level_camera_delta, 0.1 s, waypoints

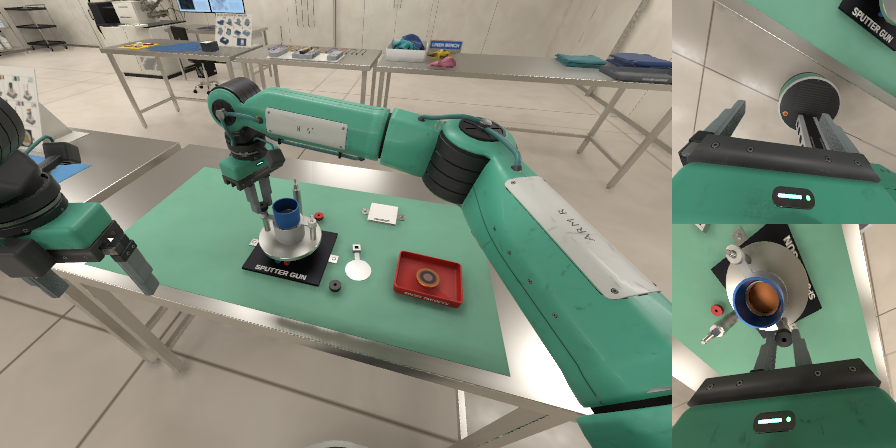R -163 359 457, 0 100 -1, -57 0 -82, 23. L -306 293 199, 0 100 0, 100 0 3, 110. Camera 500, 0 68 74, 100 0 0

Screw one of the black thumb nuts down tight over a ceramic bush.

R500504500499501500477 L500500500500500500500
